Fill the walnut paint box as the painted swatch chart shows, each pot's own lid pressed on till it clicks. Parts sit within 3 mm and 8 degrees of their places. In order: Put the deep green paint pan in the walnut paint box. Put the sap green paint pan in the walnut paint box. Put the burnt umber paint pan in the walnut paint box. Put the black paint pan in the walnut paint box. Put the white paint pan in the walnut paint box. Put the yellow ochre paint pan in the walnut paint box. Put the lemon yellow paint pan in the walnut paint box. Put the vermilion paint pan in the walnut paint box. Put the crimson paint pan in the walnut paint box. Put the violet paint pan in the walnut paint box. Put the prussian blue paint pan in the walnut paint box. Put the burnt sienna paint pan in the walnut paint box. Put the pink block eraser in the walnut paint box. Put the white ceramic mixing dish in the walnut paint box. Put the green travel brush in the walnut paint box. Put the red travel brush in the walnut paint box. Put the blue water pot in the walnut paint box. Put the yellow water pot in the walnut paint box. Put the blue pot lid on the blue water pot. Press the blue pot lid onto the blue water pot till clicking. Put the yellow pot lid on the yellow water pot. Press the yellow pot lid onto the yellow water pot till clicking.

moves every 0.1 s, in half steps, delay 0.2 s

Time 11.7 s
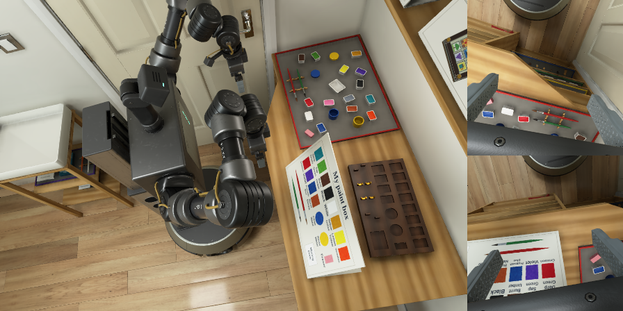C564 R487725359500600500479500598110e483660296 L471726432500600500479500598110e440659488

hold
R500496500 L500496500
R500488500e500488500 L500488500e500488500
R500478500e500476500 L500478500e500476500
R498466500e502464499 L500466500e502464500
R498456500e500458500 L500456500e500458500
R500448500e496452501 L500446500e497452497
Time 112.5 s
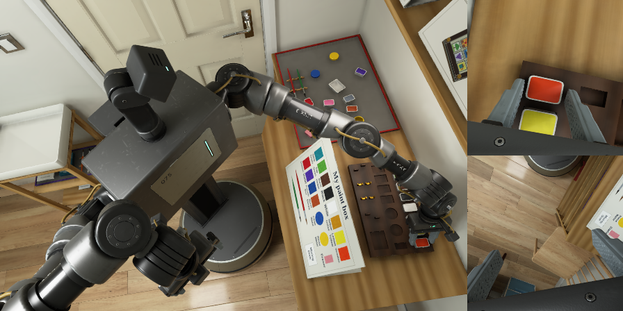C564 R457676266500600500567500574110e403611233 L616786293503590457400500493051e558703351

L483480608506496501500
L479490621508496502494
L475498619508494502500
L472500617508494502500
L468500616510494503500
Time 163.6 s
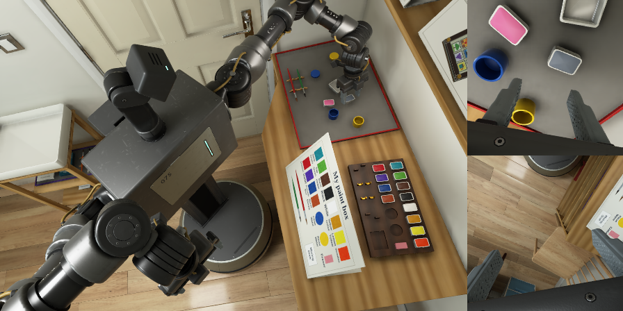C564 R457676266500600500567500574110e403611233 L579779438508599485588500548057e524681471

L474508576502494501500
L485522544
L494526517
hold
hold
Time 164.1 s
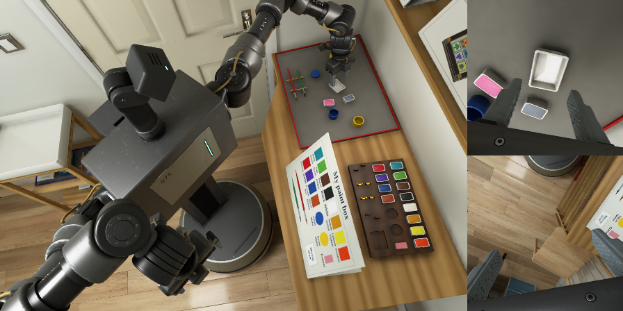C564 R457676266500600500567500574110e403611233 L571781459508599487585500553057e514679476

hold
hold
hold
L500518500500498500500
L500536500
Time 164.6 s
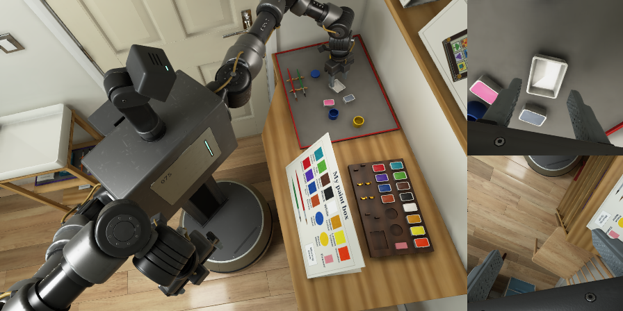C564 R457676266500600500567500574110e403611233 L571782460508599487585500553057e514679476

L498540499
L500532500
L500518500
hold
hold
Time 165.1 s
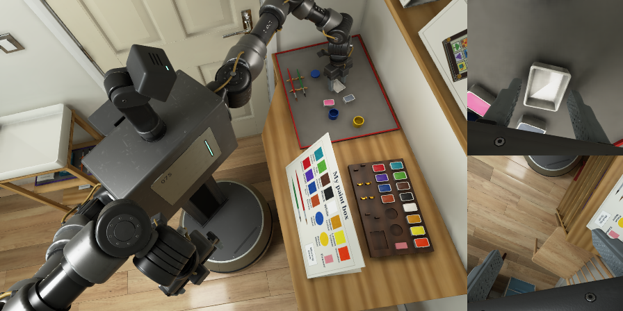C564 R457676266500600500567500574110e403611233 L571790460508599487584500554057e517682475

L498498499500500500495
hold
L500500500
L500500500500500500495
L500500500
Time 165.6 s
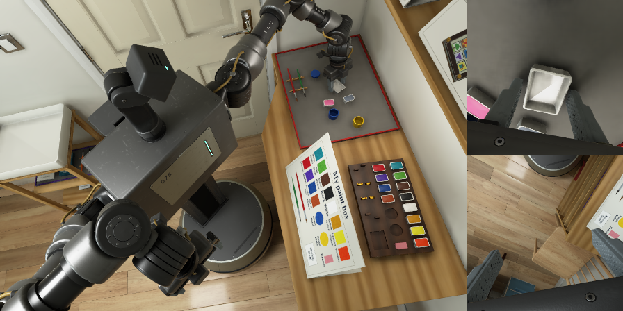C564 R457676266500600500567500574110e403611233 L571790460508599487584500554052e518682475

L500500500500500500495
hold
L500500500500500500495
hold
L500500500500500500495
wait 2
L501472498
L503444488
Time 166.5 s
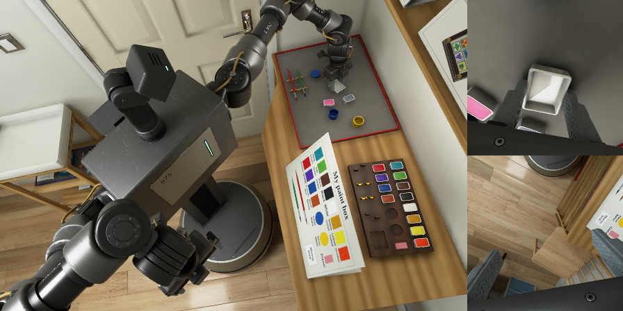C564 R457676266500600500567500574110e403611233 L571790460508599487584500554045e518682474

L509436458500504500500e488492507
L517446424500508500500e510500494
L523466398500510500500
L526488386502510501500
L527500384500510500500
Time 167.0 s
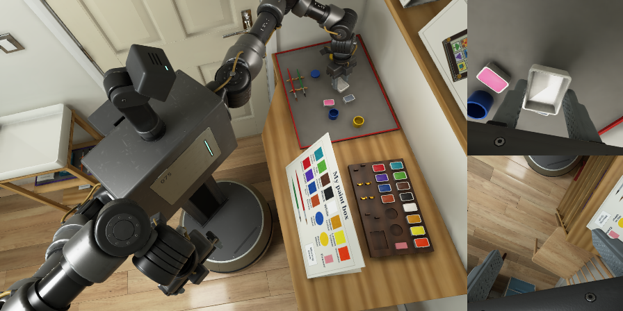C564 R457676266500600500567500574110e403611233 L573779452508599487585500552045e516680475

L523502384500510500500
L521500383500510500500
L519498383500510500500
L517498382497512501500
L517500384497510501500
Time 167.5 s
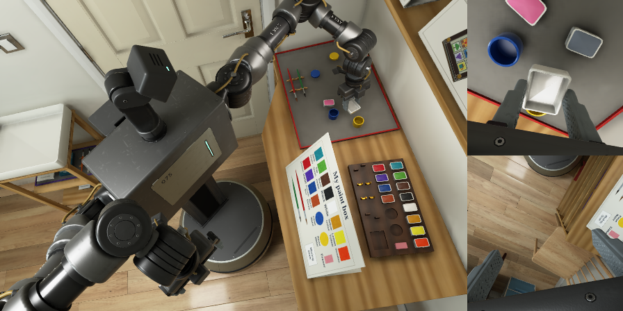C564 R457676266500600500567500574110e403611233 L579778423507599487590500544045e531682466

L516500381500510500500
L515500383500510500500
L513500382500512500500e564506418
L510500383500510500500
L511496381501510498500
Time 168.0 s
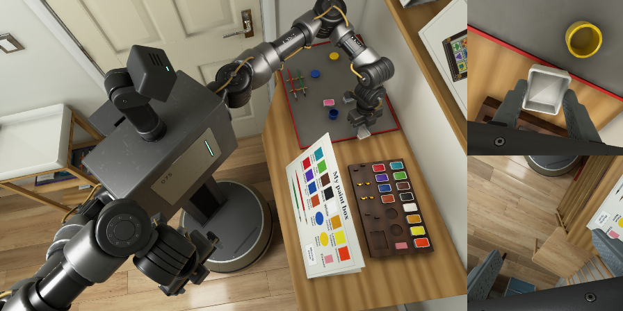C564 R457676266500600500567500574110e403611233 L584778392505599486593500536045e549686449

L506500383500510500500
L505498380498510499500
L503500384500510500500
L504500382500510500500
L501500383500510500500
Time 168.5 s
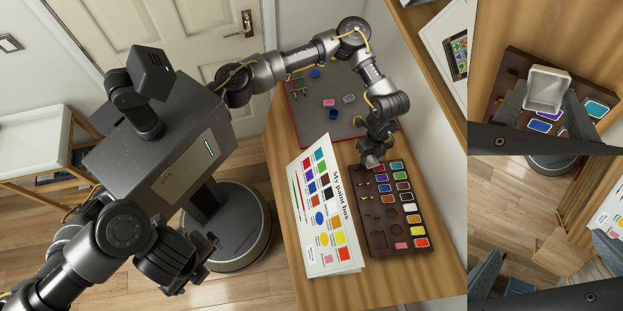C564 R457676266500600500567500574110e403611233 L586778362504599486596500527045e562688425

L500498382498510499500e521502392
L497498383499510497500e515500387
L497498383501512498500e505500389
L495500382500512500500e500502382
L494502384500510500500
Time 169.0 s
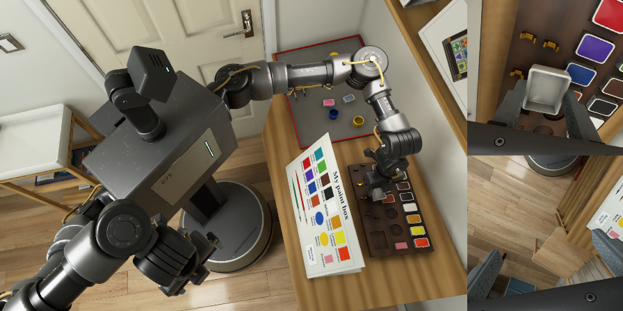C564 R457676266500600500567500574110e403611233 L586778332503599485598500518045e569690397

L492498383498510499500
L490502393498508499500
L490508411500508500500
L493524446
L499534479
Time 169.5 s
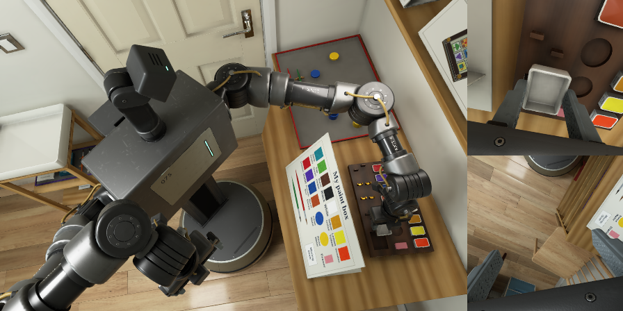C564 R457676266500600500567500574110e403611233 L584778302501599485600500509045e566691368

L502526501
L501510503498500499500
hold
hold
hold
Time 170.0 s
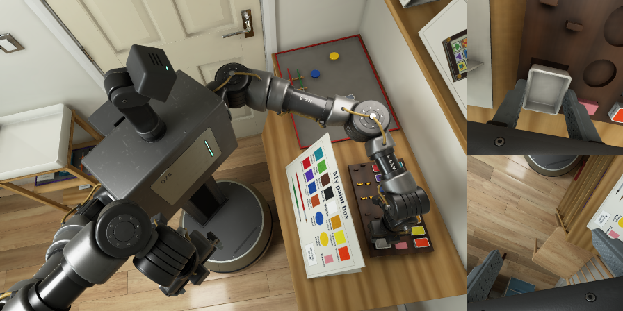C564 R457676266500600500567500574110e403611233 L584784295501599485600500507045e563694359

hold
L500506500
L500516500
L500520500
L500518500
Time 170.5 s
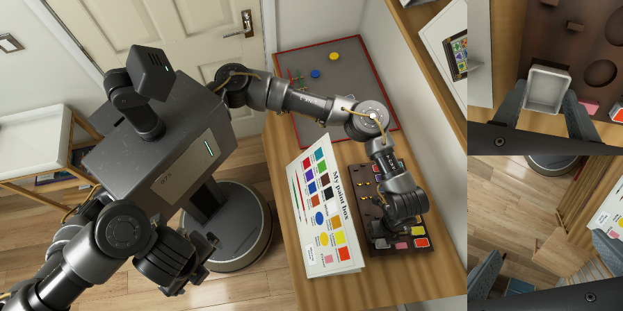C564 R457676266500600500567500574110e403611233 L584784295501599485600500507045e563695359

L498510499
hold
L500500500
hold
L500500500500500500510
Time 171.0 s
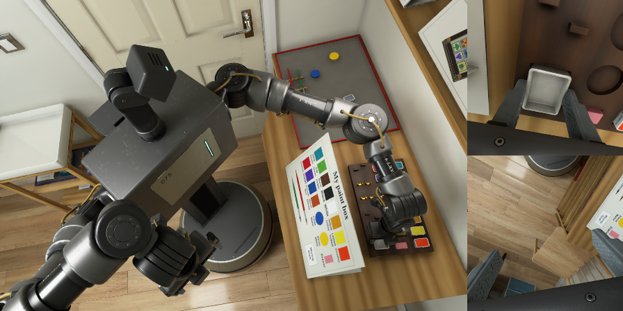C564 R457676266500600500567500574110e403611233 L584788295501599485600500507045e562697358

hold
hold
hold
L499496502
L499474506
L498454517500500500495
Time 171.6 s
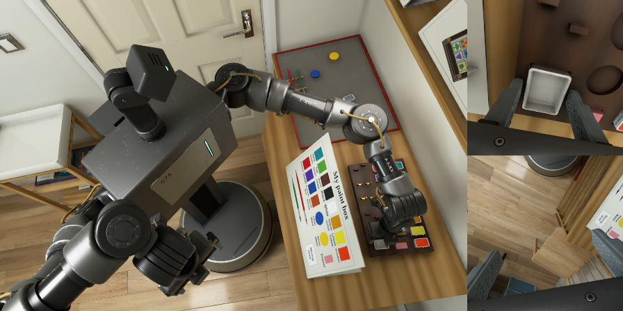C564 R457676266500600500567500574110e403611233 L584788295501599485600500507055e562697358

L498456550
L497474588503498499500e526476588
L495488611504498500495e523482603
L493496615504500502495e516488610
L491500615504500502495
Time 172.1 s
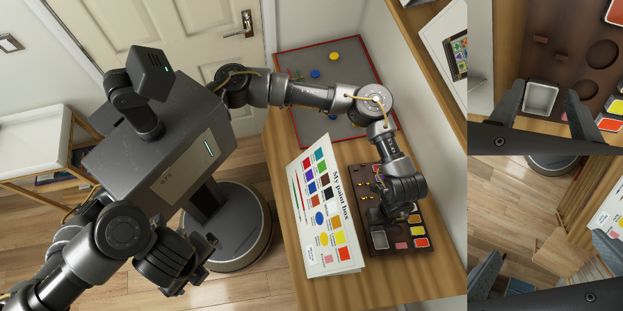C564 R457676266500600500567500574110e403611233 L583780307502599486600499507047e566692370

L488500612504498502495
L483500612502498501495
L482500616502498501495
L480500615504500502495
L479500612504500502495
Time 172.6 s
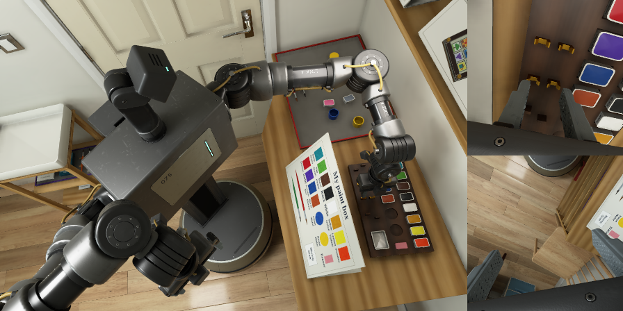C564 R457676266500600500567500574110e403611233 L580780336501599488600500508035e568690398

L478500609504498502495
L474500612504498500495e468488598
L472500609e463488593
L469500609502498501500e456490594
L467500609502498501500e450492594
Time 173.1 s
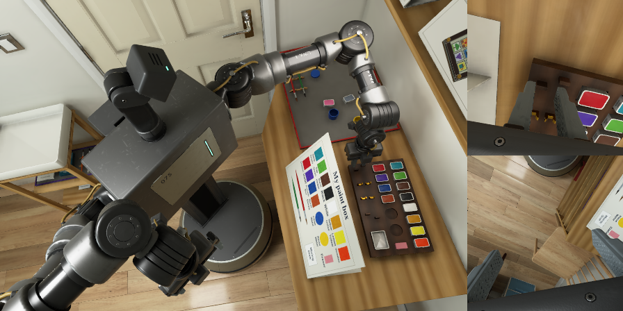C564 R457675266500600500567500574110e403611233 L574779365501600491600500509025e563689424

L465500610504498502500
L462500606
L460500605504500502500
L459498607
L457498606503498499500
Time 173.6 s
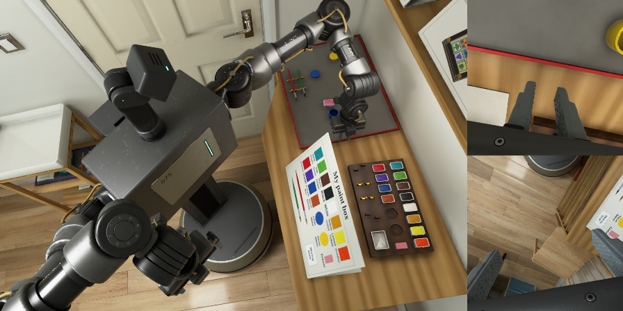C564 R457676266500600500567500574110e403611233 L565780393501600493599500511025e549686448

L454500604503498499500
L451500601504498500500e417484566
L448500602504498502500e409488565
L447500601
L446500598502498501500
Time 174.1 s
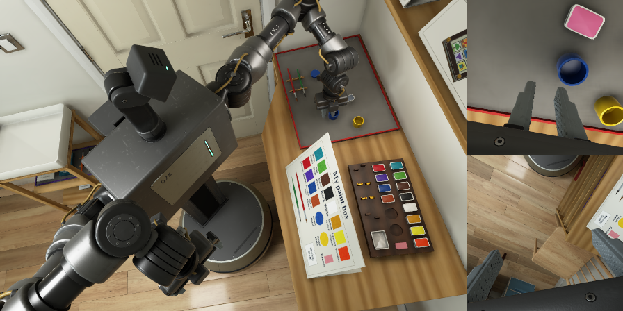C564 R457676266500600500567500574110e403611233 L554780420501600496599499512025e529682468

L442500601504498500500e404478542
L441498598e403478535
L441498598e402482528
L438500596504498502500e401478525
L437500592e410484516
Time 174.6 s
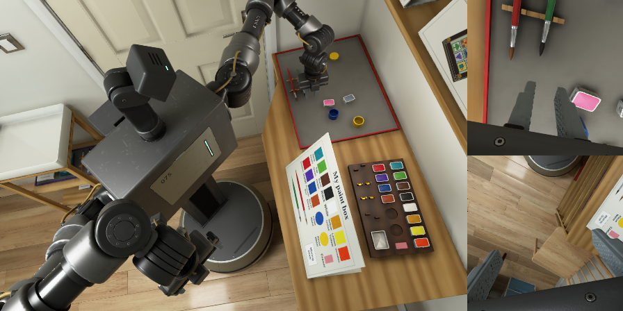C564 R457676266500600500567500574110e403611233 L539780445501600497599500513025e504677480

L440500582e420484510
L450502571503500499500e430488506
L467512544
L485524522
L497522505
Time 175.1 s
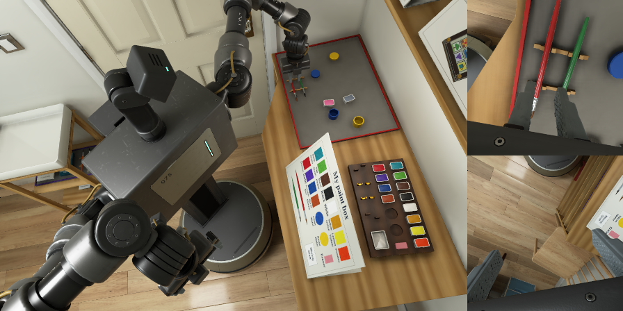C564 R457675266500600500567500574110e403611233 L525780467500600500599500514025e481673484

hold
hold
hold
hold
hold
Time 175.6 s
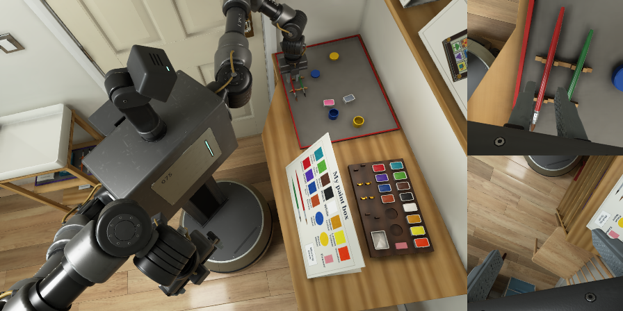C564 R457676266500600500567500574110e403611233 L524784468500600500599500514025e479674485

L492496476
L482492449
L474494430
L472498424e516510499
L475506437e521516499
